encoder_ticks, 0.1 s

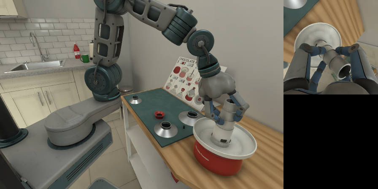R joints 11 64 8 117 2 28 47, 333 -467 201, 9 -46 -88, -56 -76 33, 46, tips 0 -32 156, 32 0 157, 0 33 156, -33 0 157. Torso joints 578. Base. Camera -130 -404 468, 78 45 -44, 49 -87 -3
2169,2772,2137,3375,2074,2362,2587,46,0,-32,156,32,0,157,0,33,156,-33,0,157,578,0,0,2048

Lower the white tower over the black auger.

2169,2772,2139,3375,2074,2360,2587,31,0,-19,152,7,0,146,4,11,147,-9,0,147,578,0,0,2048
